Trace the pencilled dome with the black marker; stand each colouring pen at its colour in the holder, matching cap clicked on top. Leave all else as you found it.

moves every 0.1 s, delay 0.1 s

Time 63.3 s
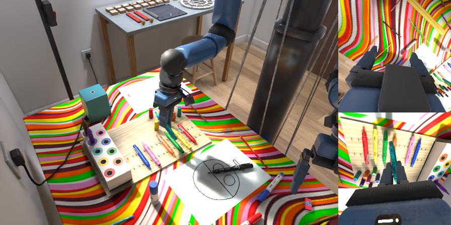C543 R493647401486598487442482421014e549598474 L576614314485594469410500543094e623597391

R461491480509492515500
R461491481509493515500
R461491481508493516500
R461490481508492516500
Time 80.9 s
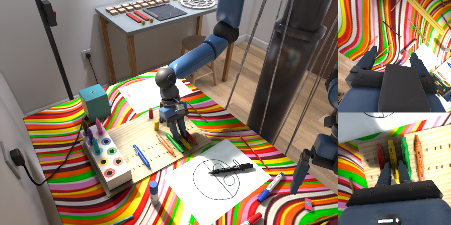C543 R509671407523591465416500446023e554598479 L576614313485594469410500543094e623597391

R500500500500500500477
hold
hold
hold
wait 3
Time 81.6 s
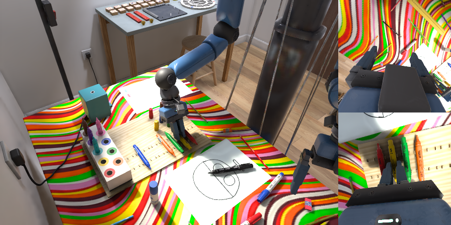C543 R509671407523591465416500446014e554598479 L576614313485594469410500543094e623597391

hold
R501496500500499501500
R500490500501498502500
R497484498501496505500
R493481496502494509500
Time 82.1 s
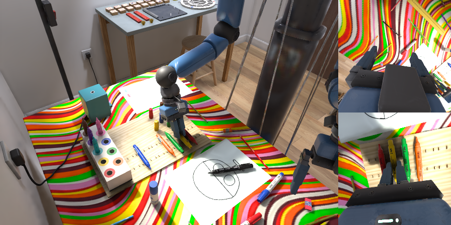C543 R509668407521592466417498444014e554598480 L576614313485594469410500543094e623597391

R489481493502491512500
R485482490503490514500
R483483488503489515500
R483483489503489515500
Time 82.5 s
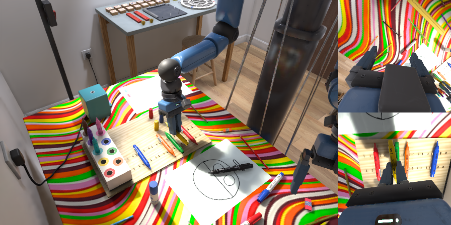C543 R504660404508596472427486433014e553598479 L576614313485594469410500543094e623597391

R482483489503489515500
R482483489503489515500
R482484489503489516500
R481486488503489516500
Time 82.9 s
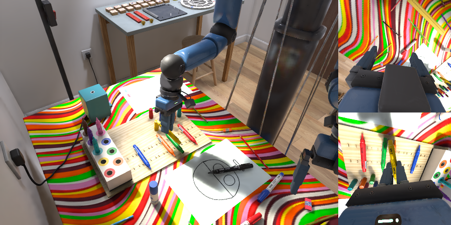C543 R497653399492597476442476422014e551598476 L576614313485594469410500543094e623597391

R479488487503489515500
R477491486503489515500
R475492485503489516500
R475492485503489516500
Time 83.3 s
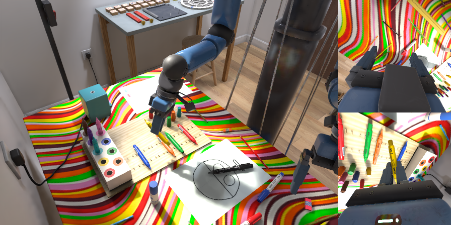C543 R486647393471593477466468411014e548598473 L576614313485594469410500543094e623597391

R475492485503489515500
R475492485503489515500
R475492484503489516500
R475492485503489516500
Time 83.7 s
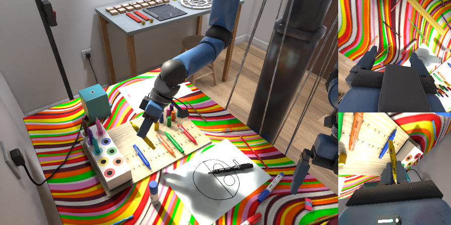C543 R474644386454585476490468406014e545598468 L576614313485594469410500543094e623597391

R475492485502489515500
R475492485502489515500
R475491485503489515500
R475491485503489515500
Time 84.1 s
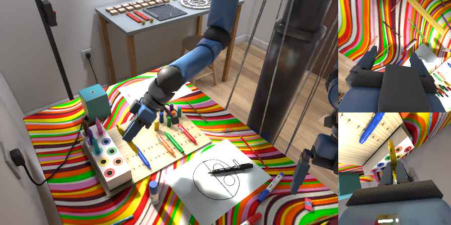C543 R463641379440574470513472405014e543597464 L576614313485594469410500543094e623597391

R476493486503489516500
R478494487503489516500
R481497490503489515500
R485500492503489515500
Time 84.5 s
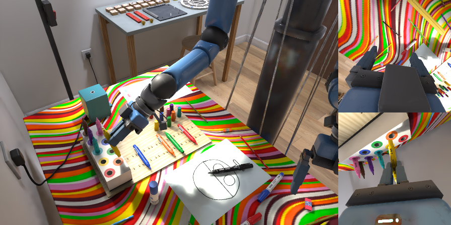C543 R454638374430562463532481407014e540597461 L576614313485594469410500543094e623597391

R487502493502489515500
R488502494502490515500
R491501495502492512500
R495501496502495508500
